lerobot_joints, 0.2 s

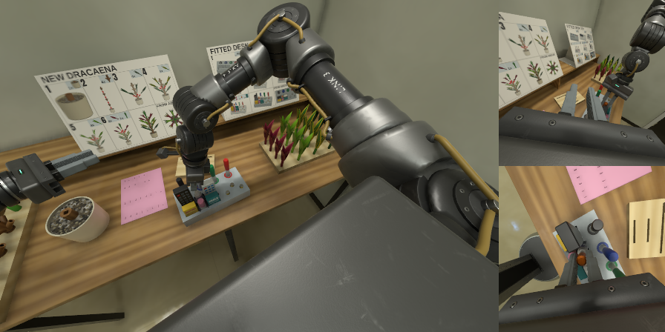R joints 103 15 -117 110 -50 -1 -69, 484 -49 150, 7 24 -97, 95 -30 0, 17. L joints 81 58 -90 112 -9 14 -101, 567 143 326, 34 -92 -21, -94 -35 0, 19. Torso joints 710. Base. Head -32 52. Camera 115 -40 659, 52 -33 -79, -53 -85 0
{"right_j1.pos": 103.1, "right_j2.pos": 14.6, "right_j3.pos": -116.8, "right_j4.pos": 109.8, "right_j5.pos": -50.0, "right_j6.pos": -0.8, "right_j7.pos": -68.7, "right_grip.pos": 15, "left_j1.pos": 80.6, "left_j2.pos": 58.1, "left_j3.pos": -90.3, "left_j4.pos": 112.1, "left_j5.pos": -8.9, "left_j6.pos": 13.7, "left_j7.pos": -101.2, "left_grip.pos": 17, "t1.pos": 709.8, "forward.pos": 0.0, "left.pos": 0.0, "turn_left.pos": 0.0, "pan.pos": -31.9, "tilt.pos": 51.9}

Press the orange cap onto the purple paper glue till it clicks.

{"right_j1.pos": 103.0, "right_j2.pos": 14.6, "right_j3.pos": -116.8, "right_j4.pos": 109.7, "right_j5.pos": -50.0, "right_j6.pos": -0.9, "right_j7.pos": -68.6, "right_grip.pos": 0, "left_j1.pos": 80.6, "left_j2.pos": 58.1, "left_j3.pos": -90.3, "left_j4.pos": 112.0, "left_j5.pos": -8.9, "left_j6.pos": 13.8, "left_j7.pos": -101.2, "left_grip.pos": 17, "t1.pos": 709.8, "forward.pos": -0.2, "left.pos": 0.0, "turn_left.pos": 0.0, "pan.pos": -31.9, "tilt.pos": 51.9}
